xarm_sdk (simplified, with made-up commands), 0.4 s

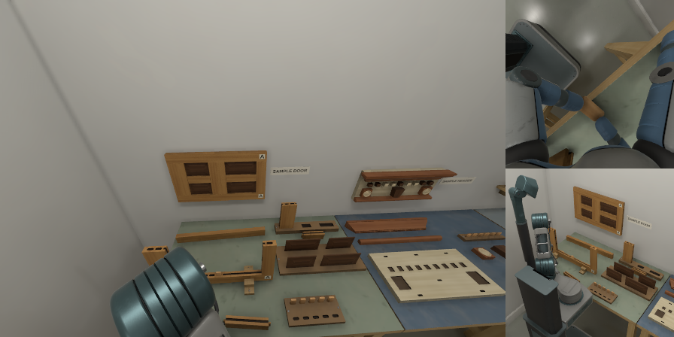R 213 344 -2, 0 0 -100, 100 0 0, 30, tips 0 -24 127, 124 0 138, 0 24 127, -123 0 139. Base. Camera 30 159 785, 85 -5 -52, -5 -100 0
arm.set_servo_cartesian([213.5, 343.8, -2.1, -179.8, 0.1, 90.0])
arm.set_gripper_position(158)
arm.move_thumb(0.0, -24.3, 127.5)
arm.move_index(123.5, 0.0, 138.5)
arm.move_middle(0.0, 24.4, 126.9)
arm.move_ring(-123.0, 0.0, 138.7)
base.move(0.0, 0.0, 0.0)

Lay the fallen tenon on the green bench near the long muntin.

arm.set_servo_cartesian([213.5, 343.8, -10.8, -179.8, 0.0, 90.1])
arm.set_gripper_position(79)
arm.move_thumb(0.0, -22.3, 126.7)
arm.move_index(126.1, 0.0, 135.9)
arm.move_middle(0.0, 21.5, 124.9)
arm.move_ring(-125.5, 0.0, 136.4)
